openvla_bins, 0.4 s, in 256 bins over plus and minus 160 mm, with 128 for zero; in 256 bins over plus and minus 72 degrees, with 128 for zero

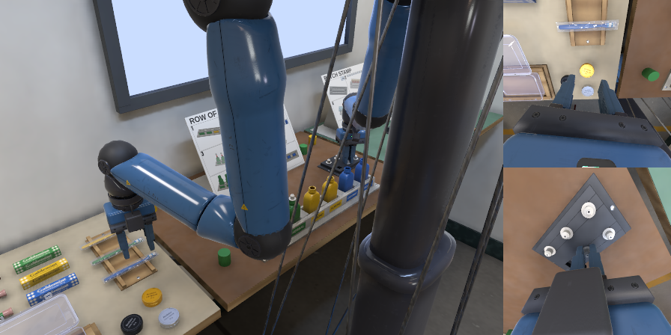R 365 -31 1419, 3 87 49, 99 -9 10, 11. L -254 178 838, 2 87 49, 88 -25 40, 45. Base. Camera 710, -2 -87 -49

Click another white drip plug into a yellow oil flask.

127 120 123 128 128 128 0 128 128 128 128 128 128 122 128 128 128
